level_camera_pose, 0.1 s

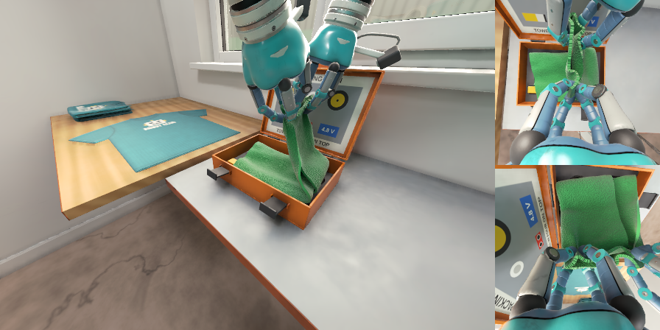R 122 83 356, -23 97 9, -97 -21 -12, 5, tips 0 -10 123, 10 0 125, 0 8 124, -9 0 123. L 69 78 283, 39 84 38, 91 -42 0, 4, tips 0 6 123, 11 0 124, 0 -12 124, -4 0 121. Base. Head 0 33. Camera 262, 0 55 84, 100 0 0
R530521339477597509403479488005t500500500i500500500m500500500r500500500 L517520321539584538591458500004t500500500i500500500m500500500r500500500 B500500500 E500500

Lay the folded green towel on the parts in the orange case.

R524528345480598508403481486000t500528479i461500463m500463465r537500466 L511527326539585535590457503000t500470473i457500457m500542458r536500462 E501500
